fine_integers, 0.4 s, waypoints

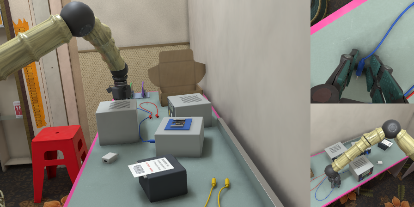R 778 96 780, 0 0 -100, 93 36 0, 29. Base. Camera 316 -1342 1244, 39 88 -27, 90 -42 -8
77767,9563,77999,-17757,-25863,11,2858,0,0,0

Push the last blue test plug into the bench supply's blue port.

77648,9809,78126,-17759,-25870,-6,0,11,0,-2
